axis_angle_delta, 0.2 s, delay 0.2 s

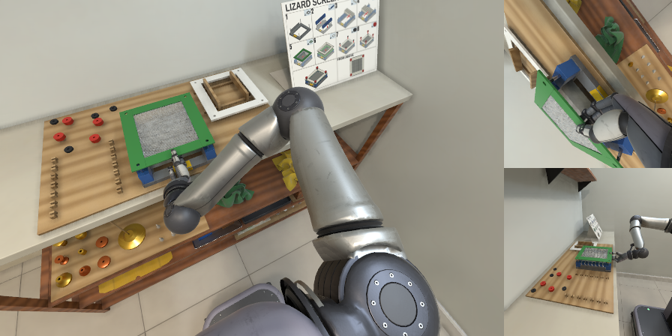R 520 -9 965, 95 -5 30, 30 -5 -95, 0, tips 12 33 104, 20 45 104, 4 45 105, -9 36 47. Base. Head -27 56. Camera 115 -33 1415, 51 -25 -83, -45 -89 0

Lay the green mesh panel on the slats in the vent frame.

position: -0.2 0.1 -0.2; rotation: -0.17 -0.96 0.21 0.1; thumb: 0.1 2.1 -1.0; index: -0.2 -0.5 -0.2; middle: 0.0 -0.7 -0.3; ring: 0.0 0.0 0.0
base: 0.0 0.0 0.0
